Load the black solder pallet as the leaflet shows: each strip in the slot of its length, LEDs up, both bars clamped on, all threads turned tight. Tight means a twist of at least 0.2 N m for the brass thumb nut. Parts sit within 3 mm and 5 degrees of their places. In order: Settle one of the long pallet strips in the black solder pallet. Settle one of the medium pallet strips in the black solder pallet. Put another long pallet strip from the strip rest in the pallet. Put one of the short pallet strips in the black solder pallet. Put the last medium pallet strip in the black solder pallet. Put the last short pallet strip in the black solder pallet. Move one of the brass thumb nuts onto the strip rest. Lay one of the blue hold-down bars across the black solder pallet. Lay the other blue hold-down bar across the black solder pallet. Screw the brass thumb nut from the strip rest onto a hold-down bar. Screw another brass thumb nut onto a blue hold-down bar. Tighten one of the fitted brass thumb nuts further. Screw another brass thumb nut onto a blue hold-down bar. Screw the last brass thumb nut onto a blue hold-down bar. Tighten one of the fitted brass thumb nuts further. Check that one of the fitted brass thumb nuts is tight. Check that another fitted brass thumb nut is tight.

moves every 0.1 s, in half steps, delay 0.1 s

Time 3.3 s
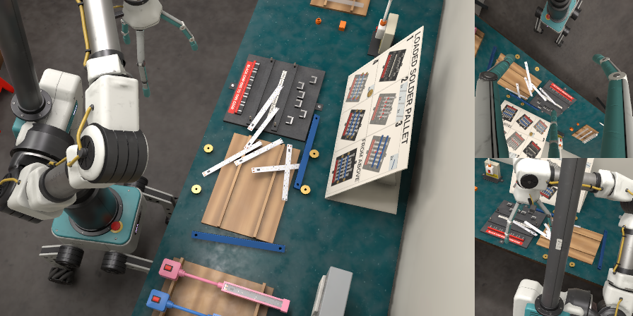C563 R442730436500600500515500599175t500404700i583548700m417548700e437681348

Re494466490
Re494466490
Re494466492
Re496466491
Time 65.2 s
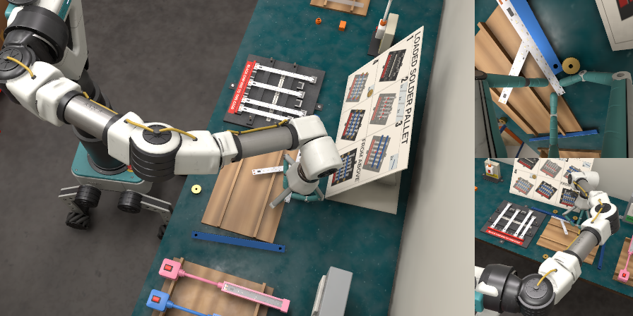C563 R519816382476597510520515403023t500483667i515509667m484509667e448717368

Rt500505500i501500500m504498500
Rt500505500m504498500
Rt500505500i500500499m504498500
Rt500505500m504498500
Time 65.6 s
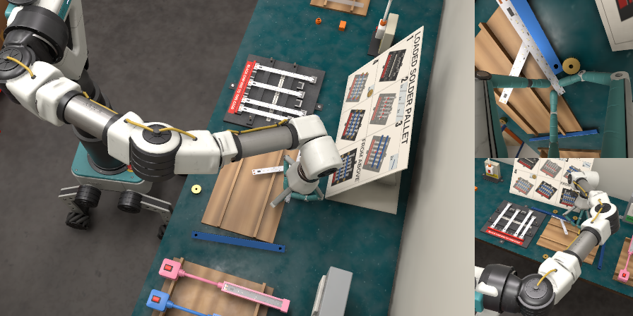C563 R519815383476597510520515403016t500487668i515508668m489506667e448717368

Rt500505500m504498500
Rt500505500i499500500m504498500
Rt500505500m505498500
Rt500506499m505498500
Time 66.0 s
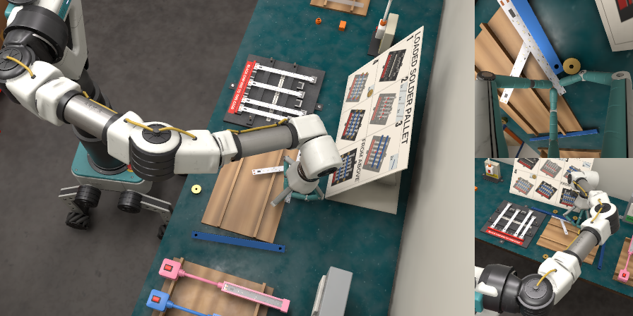C563 R519815383476597510521515403011t500491668i516509668m492504668e448717368

Rm505498500
Rt500502498i495497497m503499498
Rt500503497i493496496m505498496
hold
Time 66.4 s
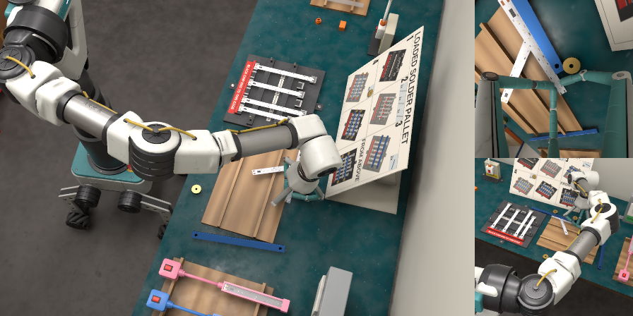C563 R519815383476597510520515403008t500494668i517509669m494502668e448717368

hold
R494494500
R489486500
R486476497
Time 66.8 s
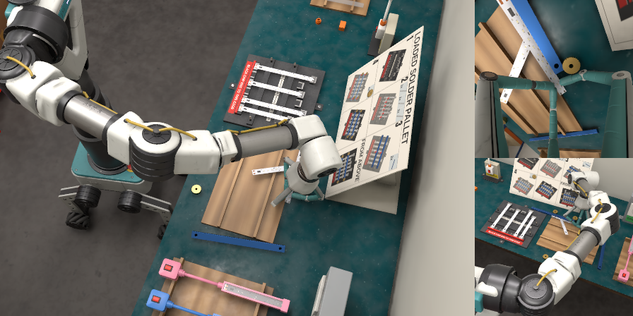C563 R519815382476597510520515403008t500495666i517509668m494502667e448717368

R486470497t500501500i495498498m503500499e494482492
R490474498
hold
R496492500i495497497
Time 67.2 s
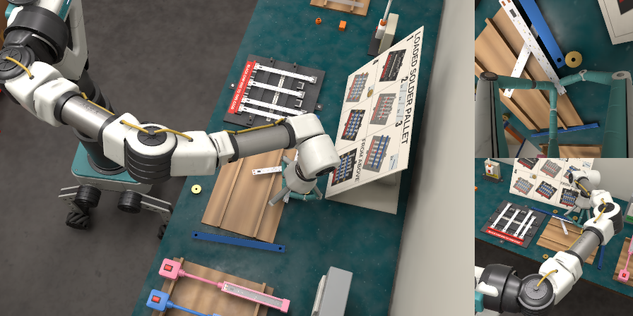C563 R518812382476597510520515403008t500494666i517509668m494502667e446714366

hold
hold
hold
R500486511501488497500
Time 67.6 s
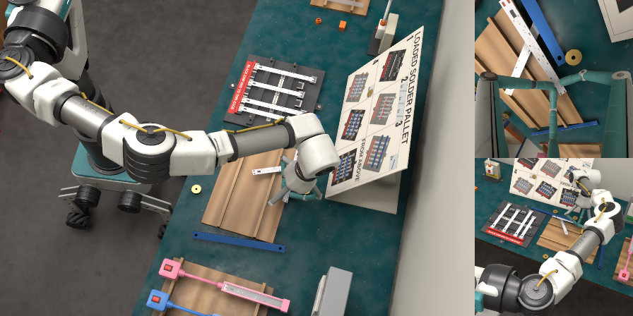C563 R517811381476597510520515403008t500494667i517509668m494502667e446714366

R500476522504472494500
R505474543509444485500
R507478562511416480500e496490495
R510488576514394477500e497494499
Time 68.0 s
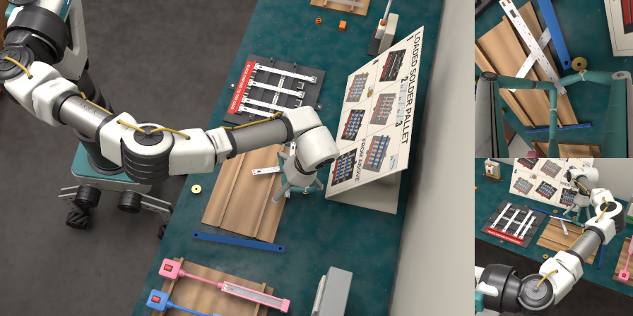C563 R518809385479597508538516409008t500494667i517509668m494502667e446712365

R511492582513384475500m503499498e500498500
R512496584511380476500t500502499i494497497m504499498e504502505
R510496585508378477500e505504507
R512498586504376479500t500503498i493496496e510508513
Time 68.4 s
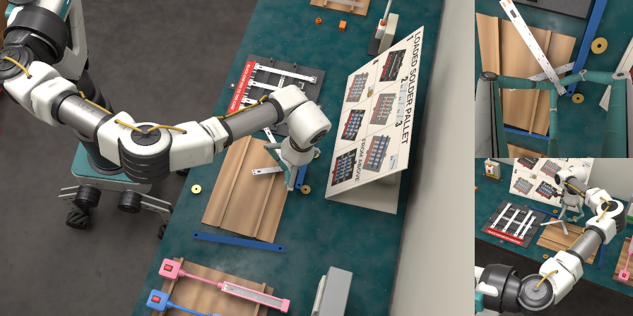C563 R521808397488599504586513451008t500494667i517509668m494502667e445711365

R511504582502380480500e510508513
R508514566500406485500
R504526546500436489500
R502528525500464494500t500502499i494497497
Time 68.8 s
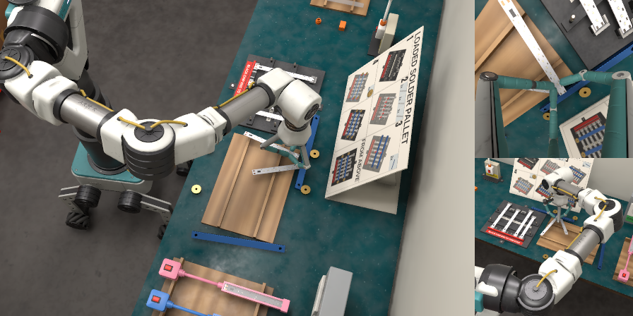C563 R523809409497600501600503509008t500495666i517509668m494502667e447711367

R499524513t500501500m503499499
Ri495497497
R497506503
hold
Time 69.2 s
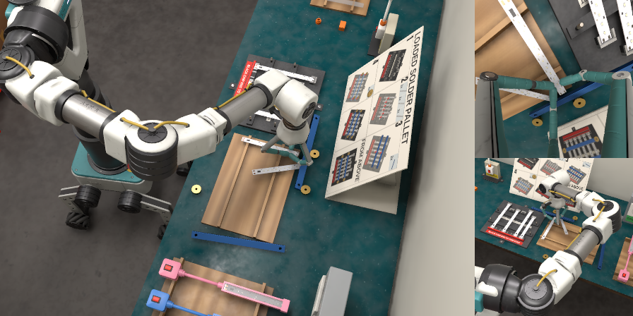C563 R524813411499600500598501520008t500494667i517509668m494502667e447714367

R498500501
hold
hold
Rt500500499i495498497m502500498
Rt500494500i498499498m496504499
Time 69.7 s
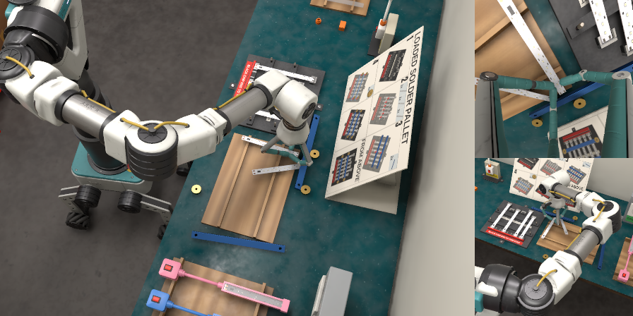C563 R524813411498600501598501520008t500494667i517509668m494502668e447714367

Rt500487501i501501499m490507500
Rt500486502i503501500m489508501
Rt500491501i503502501m492505501
Rt500497500
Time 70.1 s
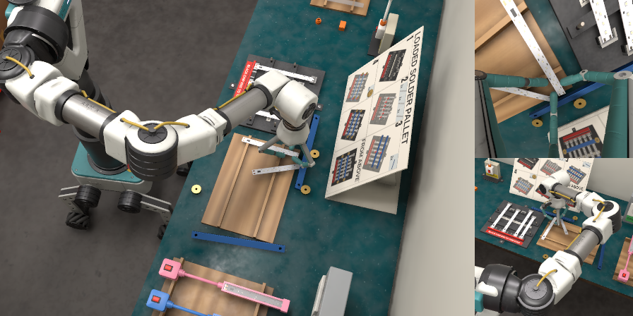C563 R524814411498600500598501520027t500481667i518510667m483509668e447714367

Rt500498500
hold
hold
Rt500498501
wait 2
R497478503t500497501i501500500
R495460504500496500500
R487446510499472498500
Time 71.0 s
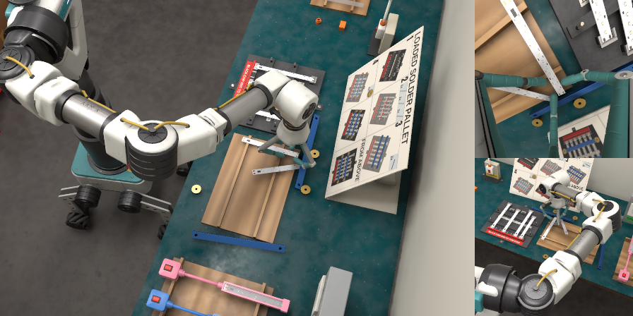C563 R524813411498600500598502520031t500478667i519511668m481511668e447714367

R473446518499442498500t500501500e487474486
R459460526499410498500e483482479
R450476530499390498500e482488477
R447488533500384500500e485498480
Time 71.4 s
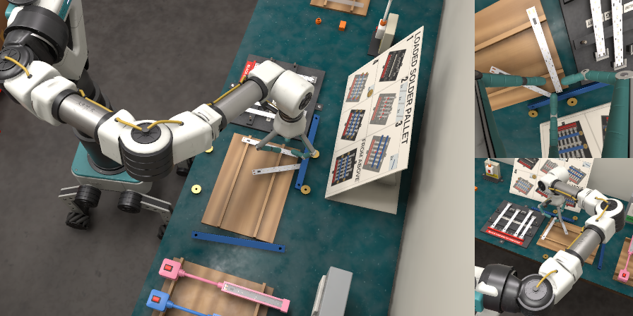C563 R521806413499600500590501544032t500477668i519511668m481511668e445710365

R452494531500392500500e486500482
R461496525500412500500e490502487
R469498519500434500500e494504492
R481498512500460500500e495504493
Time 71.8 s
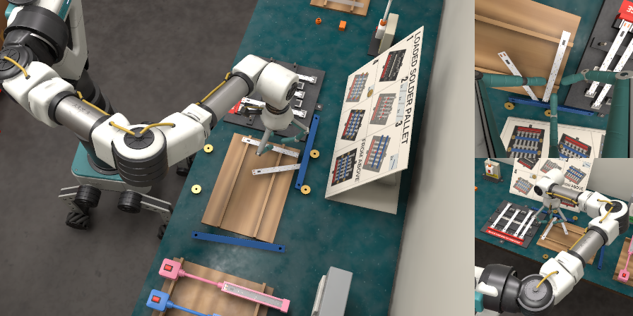C563 R513804417500600500550500587032t500477668i519511668m481511668e443709362

Re499504498
hold
hold
hold
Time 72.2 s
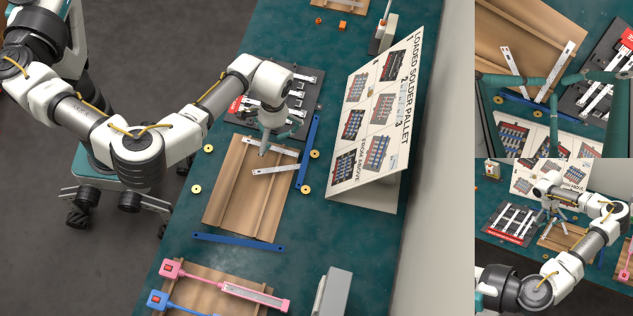C563 R511804419500600500534500594032t500477668i519511668m481511668e442709361

hold
R496512502
R496528502
R496540502
R498542501
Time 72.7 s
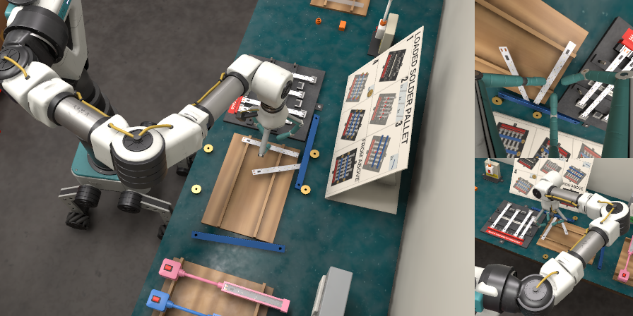C563 R511806419500600500534500594032t500477668i519511668m481511668e443710361

R498536501
R498528501
R498516501
hold
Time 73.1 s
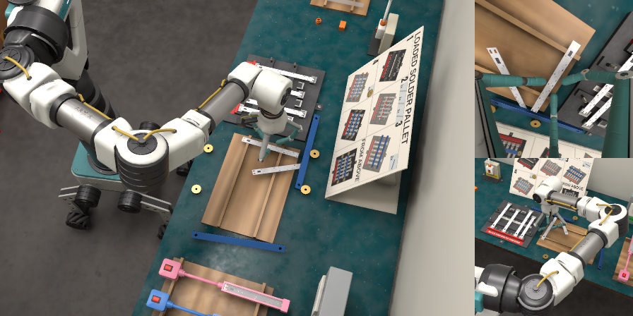C563 R511812418500600500534500594032t500477668i519511668m481511668e443713362

hold
R499500503
hold
hold
Rt500503500i497499500m503499500
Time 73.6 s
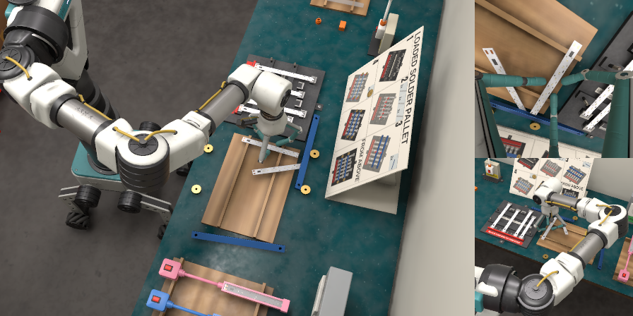C563 R511814418500600500534500594032t500477668i519511668m481511668e443714362

Rt500505500i495498500m505497500
Rt500505500i496498500
Rt500505500i496497500m505497500
Rt500505500i496497500m505497500
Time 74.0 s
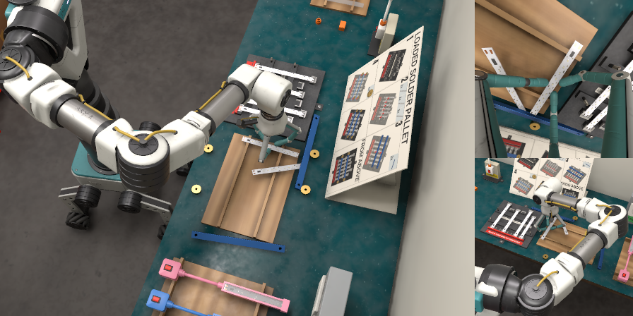C563 R511814418500600500534500594022t500482668i515509668m486508668e443714362

Rt500500499i496497500m505497500
Ri495497500m505497499
Rm505496499
Ri496497500m504496500
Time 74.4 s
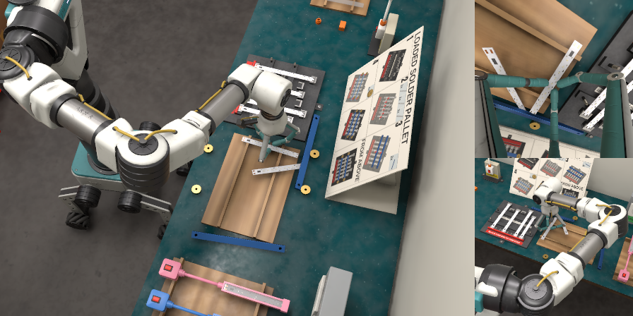C563 R511814419500600500534500594014t500482668i510506668m492506668e443714362

Ri496497500m504497500
Rt500501500i496497500m504497500
Ri495497500
Rt500502499i498498498m501498498
Rt500504498i496497497m504497497
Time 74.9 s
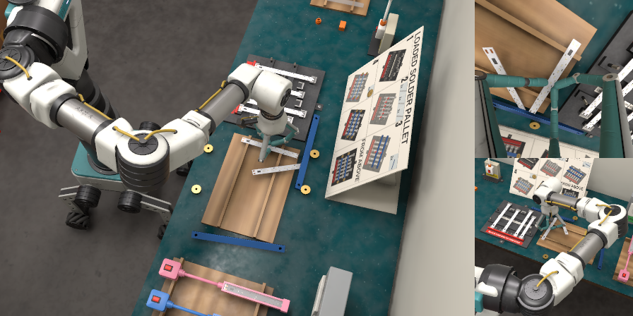C563 R511813419500600500534500594009t500481668i506504668m495504668e443714362

hold
Rt500503499
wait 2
R498484501
R498466505e497480499
R501444528
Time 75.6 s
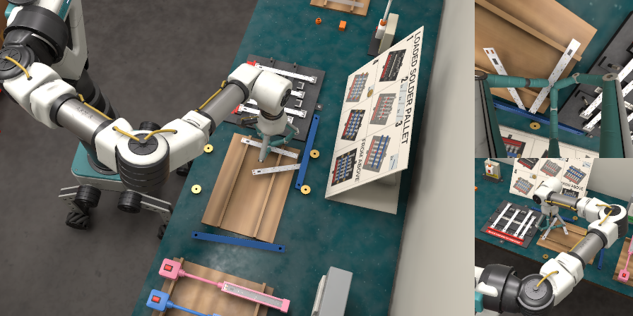C563 R511813418500600500534500594007t500483667i506503668m495503668e443714362

R502436558500498500500
R507448599
R508468633500496500500e551488580
R510484652499496498500e559494599
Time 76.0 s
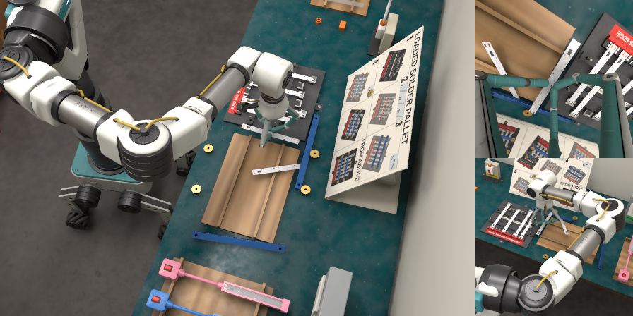C563 R511805428500600500534500594007t500483667i506503668m495503668e445710365

R511492660499496498500e559500610
R510504654499496498500e553510610
R507516636500496500500e544522601
R504530598e532528576
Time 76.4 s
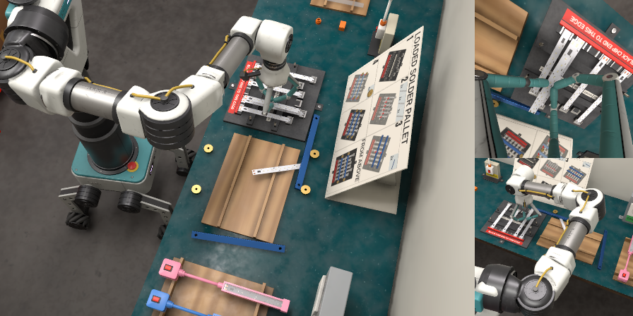C563 R514804452500600499531501595007t500483667i506503668m495503668e455709382

R501536560502498499500e519530546
R501528528e509520520
hold
hold
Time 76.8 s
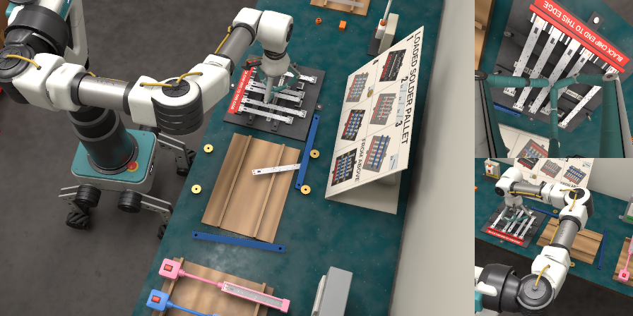C563 R514809462500600500530500595007t500483667i506503668m495503668e459712392

hold
hold
hold
R498508501
R498518501
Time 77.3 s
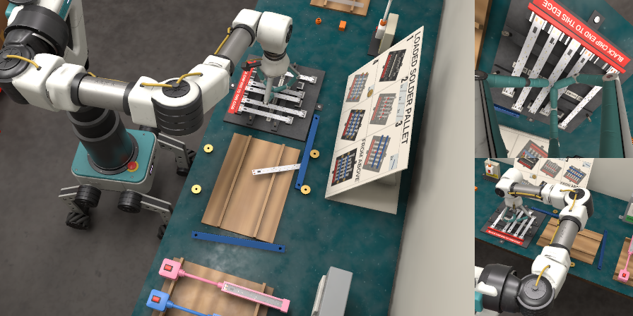C563 R514810462501600500530500595007t500483667i506503668m495503668e459713392

R498522501
R498518501
hold
hold
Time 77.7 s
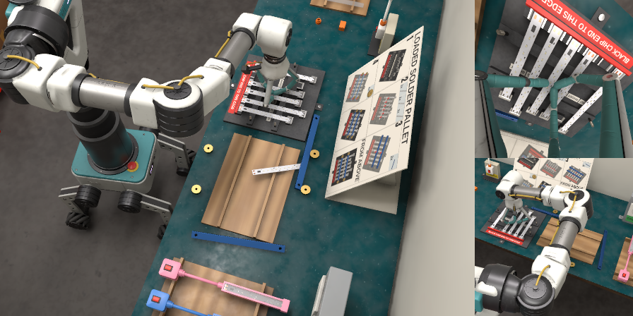C563 R514813462500600500530500595007t500483667i506503668m495503668e459715392

hold
hold
Rt500502499i498499498m503498498
Rt500499500i504502499m497502499
Rt500497501i510506500m490506500
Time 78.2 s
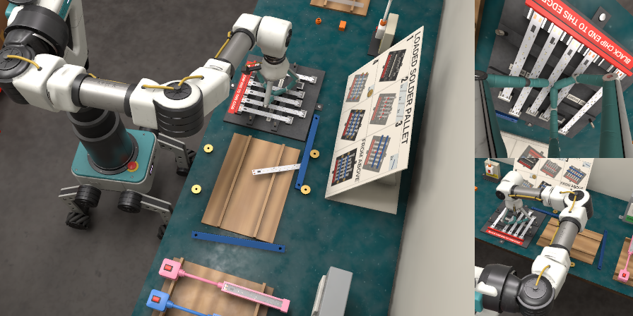C563 R514813462501600500530500595007t500483667i506503667m495503667e459715392

Rt500496501i512507501m487507501
Rt500496501
R499500503m496502500
hold
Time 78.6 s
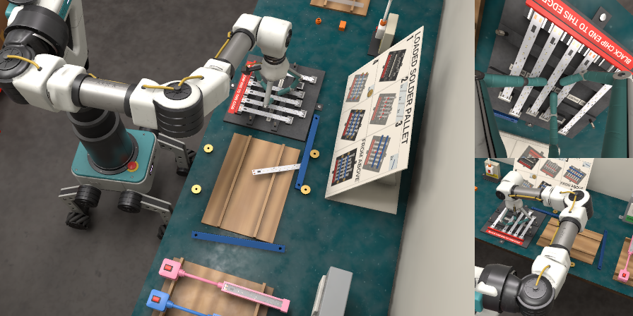C563 R514813462500600500530500595028t500479668i517510668m483509668e459715392

Rt500501500m499502500
hold
Ri501502500
Rm498502501
Rm498503501
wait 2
R497478503t500498500i502502500m497504501
R499460498499498503500
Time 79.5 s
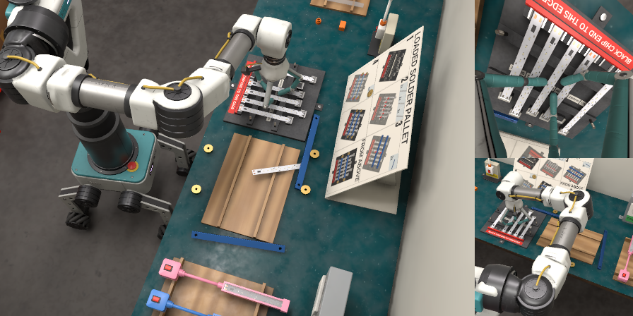C563 R514813462501600500530500595029t500479668i518511667m482509667e459715392

R500444474500492504500m497505501
R502442438501484508500i501500500m499501500
R506456396504474514500i500499500m501498500e477484440
R509472366505466517500e471496430
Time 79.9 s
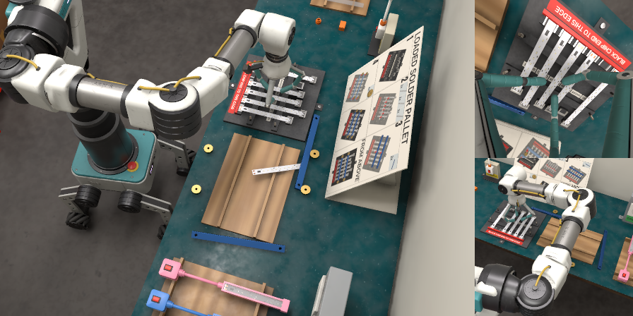C563 R514806456498600500525500597034t500478668i520512667m479513668e458712389

R510486348507462521500e469506431
R509494340509460520500e470516434
R508498338510460520500e471520441
R508498338510460520500e476522454
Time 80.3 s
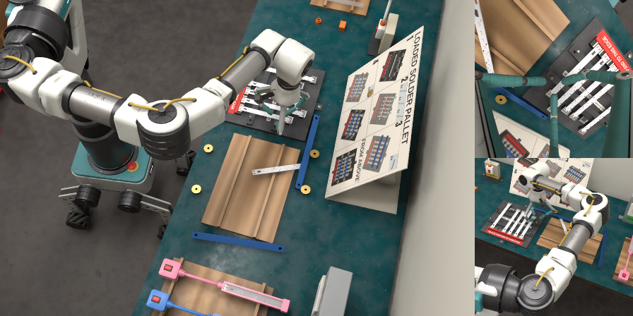C563 R516804432487599503505498600033t500478668i520511667m480512668e453712378

R507498347512462519500e482522467
R507498362511464517500
R504498392507472512500
R502498423506480508500
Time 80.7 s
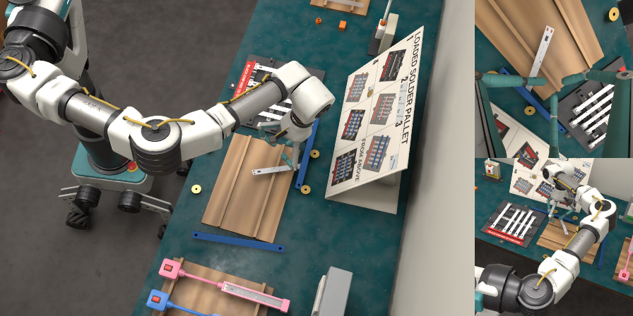C563 R517804408476597506486490598033t500478668i520511667m480511668e449715371

R501498456502488506500
R500496478
hold
hold
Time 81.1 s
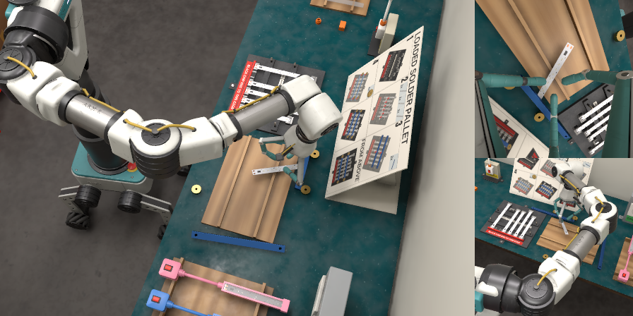C563 R517804401473596507479487597033t500478668i520511667m480511668e449717370

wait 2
R494512502
R491526504
R486538504499500498500
R484540504
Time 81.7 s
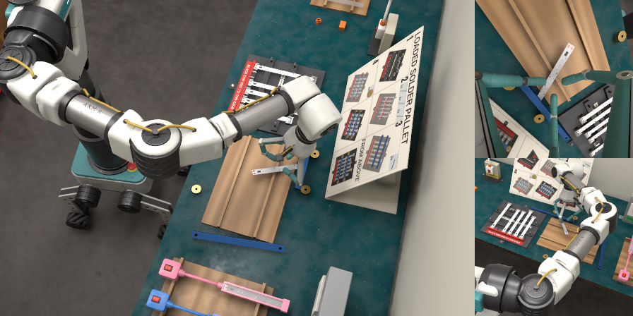C563 R516805401473596506479488597033t500478668i520511667m480511668e449718370

R486536504
R488528503e499514498
R493518503e501506502
hold
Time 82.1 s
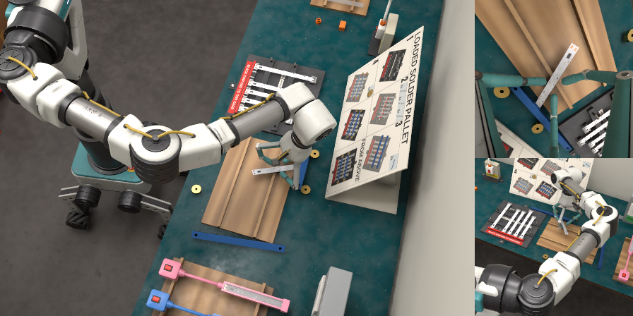C563 R515811401473596506479488597033t500478668i520511667m480511668e448720368

hold
hold
hold
Rt500503500i498499500m503498500
Rt500505500i496498500m504497500
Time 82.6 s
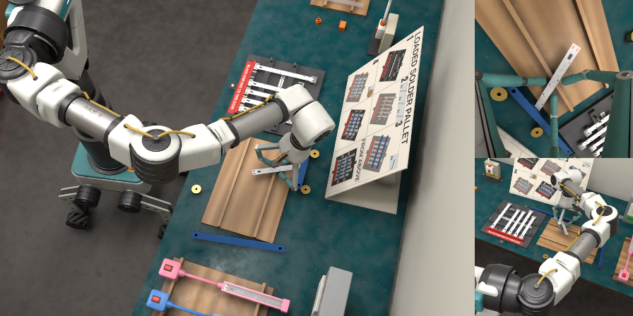C563 R514813401473596506479488597033t500478668i520511667m480512668e448720368

Rt500505500i496498500m504497500
Rt500505500i496498500m505497500
Rt500505500i496498500m505498500
Rt500499500i496498501m505497500
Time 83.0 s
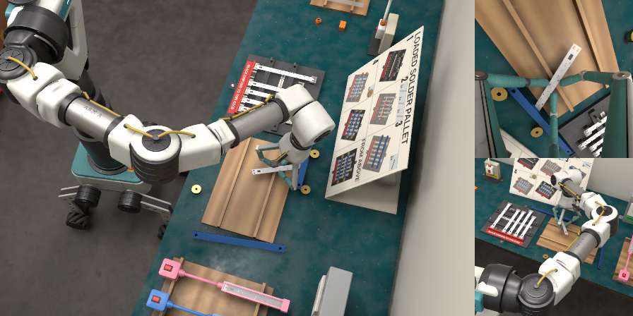C563 R514813401473596506479488597022t500483668i515509667m485508668e448720368

Ri496497500m505497499
Ri495497499m504496499
Ri495497500m504497500
Rt500501500i496497500m504497500
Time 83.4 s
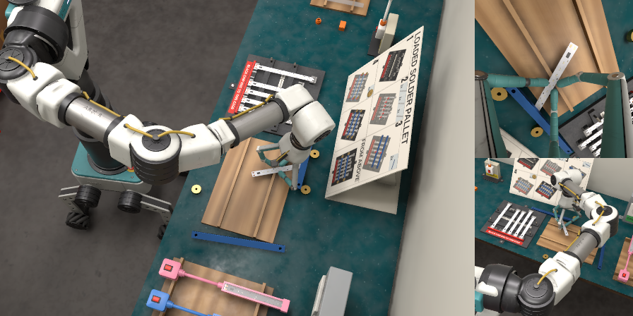C563 R514813401473596506479488597014t500482668i510506668m491506668e448720368

Ri496497500m505497500
Ri500500499m505497499
Rt500503498i498499498m502498497
Rt500504497i496498497m503497496
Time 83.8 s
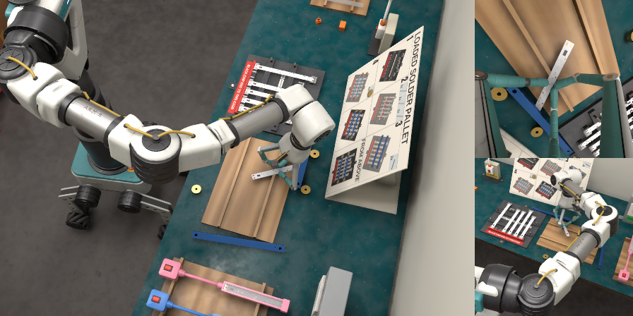C563 R514813401473596506479488597008t500482668i506504668m495504669e448720368

Rt500504498
hold
Ri498499499
hold
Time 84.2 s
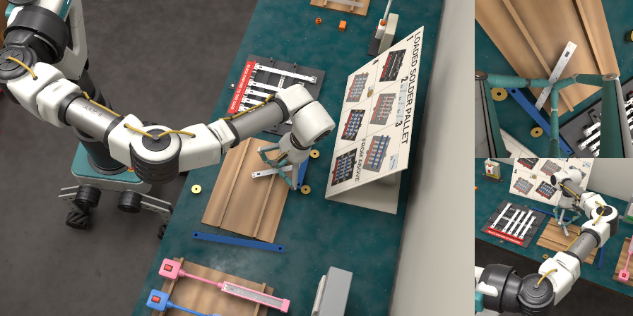C563 R514813401473596506479488597007t500484667i505502666m494505668e448720368

hold
R487494499497498508500
R474490496495498513500
R463486494
R458478494497500508500
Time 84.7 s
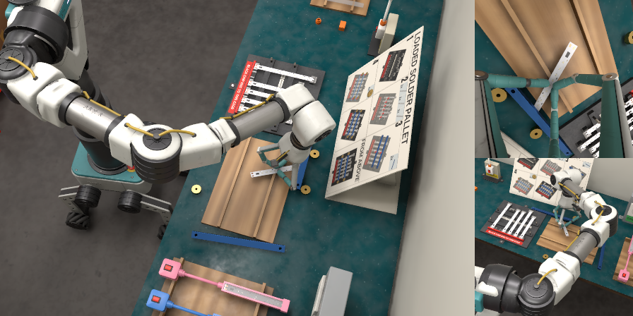C563 R513812400470595505479489597006t500484667i504502666m494505668e449720369

R468460501499502503500
R483444520497504499500
R498446562496512495500e507470512
R507460605492522492500e521474535
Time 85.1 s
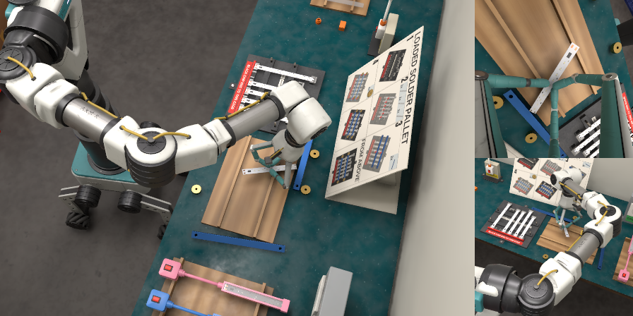C563 R508807400468595504479489597006t500484667i504502666m494505667e446718366

R514476642491528489500e531478552
R515488661490532487500e539488566
R517494669491534484500e539490572
R516496671491536484500e540494581
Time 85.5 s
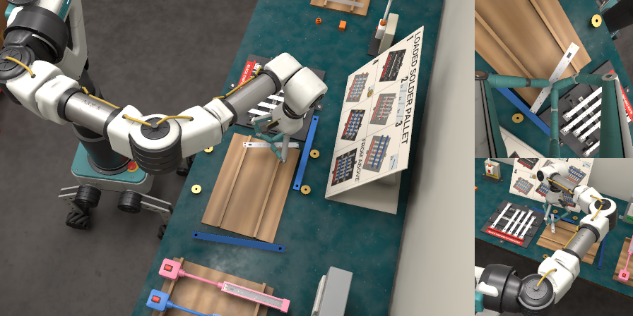C563 R510803419474596503492495600006t500484667i504502666m494505667e450713372

R516496671493536483500e538494586
R516498671493536483500e538496597
R517498669493536483500e534494603
R516500667496536484500e532500608
